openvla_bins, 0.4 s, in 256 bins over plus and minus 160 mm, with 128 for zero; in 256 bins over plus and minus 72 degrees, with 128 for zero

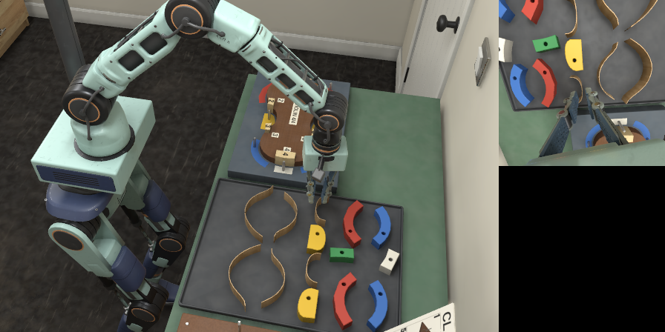R 171 72 1353, 0 66 75, -100 -1 1, 19. Base. Camera 1150, 0 -66 -75

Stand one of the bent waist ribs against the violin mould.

127 139 131 128 128 127 35 128 128 128
